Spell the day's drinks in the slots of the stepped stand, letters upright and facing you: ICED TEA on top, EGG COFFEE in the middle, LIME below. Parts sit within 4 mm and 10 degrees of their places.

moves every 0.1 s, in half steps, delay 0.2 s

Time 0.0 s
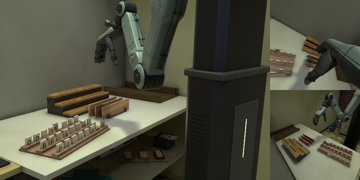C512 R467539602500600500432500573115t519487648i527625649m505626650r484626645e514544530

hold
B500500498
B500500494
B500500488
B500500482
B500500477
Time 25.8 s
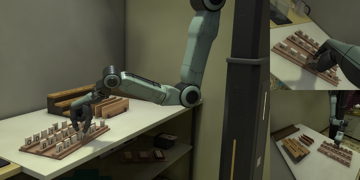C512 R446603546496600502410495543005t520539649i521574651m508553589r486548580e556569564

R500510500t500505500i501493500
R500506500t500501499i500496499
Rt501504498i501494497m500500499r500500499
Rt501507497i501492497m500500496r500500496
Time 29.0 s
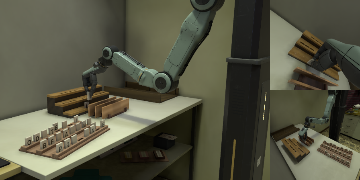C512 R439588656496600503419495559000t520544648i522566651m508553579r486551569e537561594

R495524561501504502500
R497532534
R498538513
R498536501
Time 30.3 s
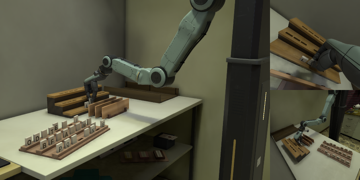C512 R437601673497600503421496561000t520544648i522566651m508553579r486551569e533556604

R500502500
hold
hold
R500504500t500503499i500496499
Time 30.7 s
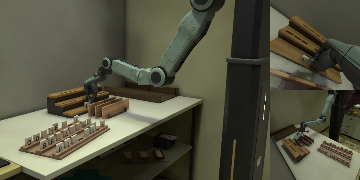C512 R437603673497600503421496561000t520544648i522566651m508553579r486551569e533556604

R500508500t500501500i500499500
R500508500t500499500i500501500
R500506500
Rt500499500i500501500
Rt501499500i500501500
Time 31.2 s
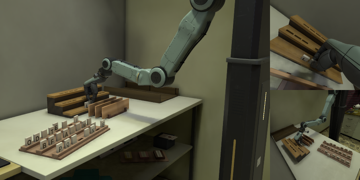C512 R437604673497600503421496561000t519543649i522567651m508553579r486551569e533556604

R500484500t500495500i499506500m500500501r500500501
R501468497t500494500i499508499m500499505r500499505
R501460486i499506499m500499506r500499507
R502464468500498500500t500499500m500500505r500498507
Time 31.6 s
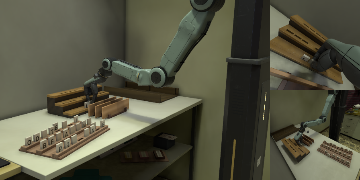C512 R437603673497600503421496561001t520541649i522569651m508553579r486551569e533556604

R505470441500494500500m500502504r500499505
R506476415500492500500m500500503r500499503
R505482399500492500500m500500503r500500502
R506488392499492498500
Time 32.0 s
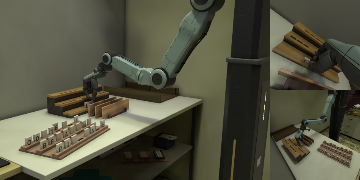C512 R438595666497600503419495559008t519537649i521575650m508553585r486548577e534558600

R507494391497490499500m499500502
R507496391497490499500
R507500391498490501500
R505502390500490500500m500500501
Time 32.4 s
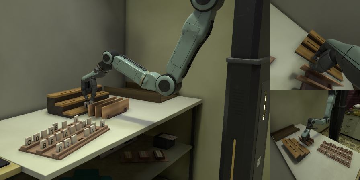C512 R439592643496600503416495554008t519537649i521575650m508553588r486548579e541563589

R506504389499490498500
R507506391497490499500
R506510392498490501500
R507512394498490501500
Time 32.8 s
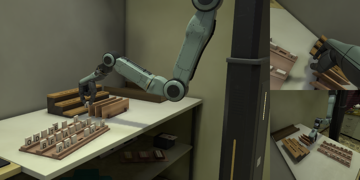C512 R441592619496600503412495547007t519537649i521575650m508552589r486548579e548567580

R506518401497490499500
R504522412497492499500
R501524439
R503524466500498500500
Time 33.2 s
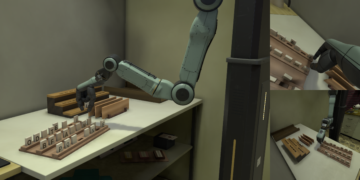C512 R442595596495600502409495541007t519537649i521575650m508552590r486548579e554569574

R502516487500498500500
hold
hold
hold
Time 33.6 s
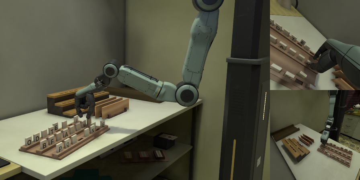C512 R443600586495600503408495539007t519537649i521575650m508552590r486548579e557569572

R498510497
R498522492498498501500t500502500
R498526492t500505500i500496500
R497524495
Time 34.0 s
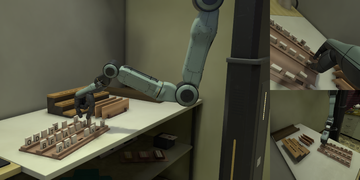C512 R442601586495600502408495539007t519537649i521575650m508552590r486548579e557569572

R501518497t500505500
R502510499t500504500i501496500
R500506500t500504500i501496500
Rt500504500i501496500
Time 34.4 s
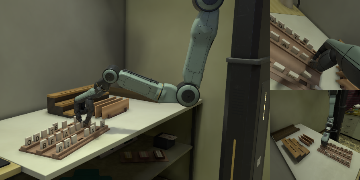C512 R442606585495600501408495538001t520542649i521572650m508552590r486548579e558569572

Rt500501500i499500500
R500496500t500504499i500497499m500500499r500500499
R500488500t501506498i501494498m500500496r500500496
R500474500
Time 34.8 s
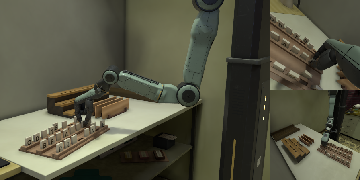C512 R442606585495600501408495538000t520545649i522569650m508552590r486548579e558569572

R501458502t501506498i501493498m500500496r500500496
R500446507m500500496r500500497
R498442529500502500500m500500496r500500497
R499444554501504497500m500500496r500501497
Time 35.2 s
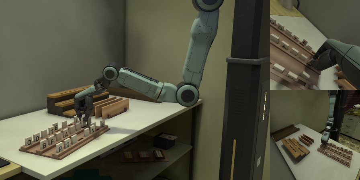C512 R442601585495600501408495538000t520546649i522569650m508553586r486549575e557569572

R500456579501506497500
R500466593500508500500m500500496r500501497
R500476602500508500500
R501482604500508500500
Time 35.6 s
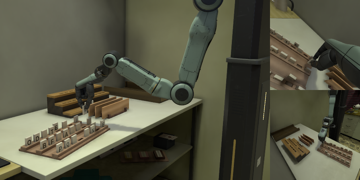C512 R442589596495600502409495540000t520546649i522568650m508553581r486549572e552568574

R501490604500510500500
R499492605503510501500
R500496607503510501500
R499498605503508501500
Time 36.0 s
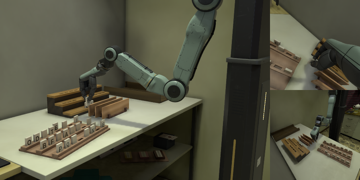C512 R442585619495600501411495546000t520546649i522568650m508553578r486550569e546566581

R499502605502508499500
R502504606500510500500
R501506604501510502500
R501510604503510501500
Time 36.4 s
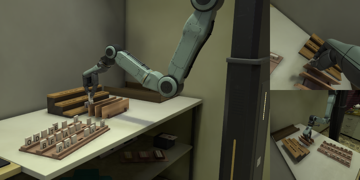C512 R442585642496600502415495552000t520546649i522568650m508553578r486550569e541563590

R501514604503510501500
R499518600503508501500
R500522586501506502500
R501528569501506502500
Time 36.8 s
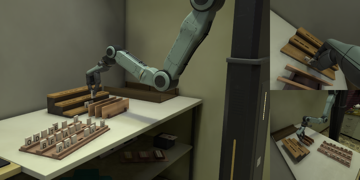C512 R442587666496600502419495558000t520546649i522568650m508553578r486550569e536559600

R500536539
R498540515
R498538501
R499530498
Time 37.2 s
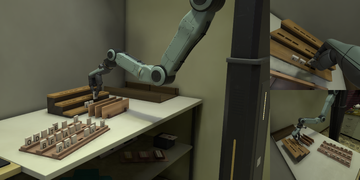C512 R443593681496600502421495561000t520546649i522568650m508553578r486550569e534555608

R501518497
hold
hold
hold
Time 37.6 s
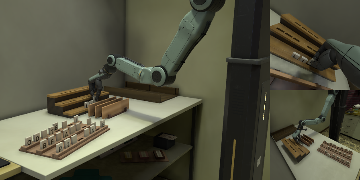C512 R442600681495600503421495561000t520546649i522568650m508553578r486550569e535555607

hold
hold
R500502500503500501500
R501506497504498502500
R501512497
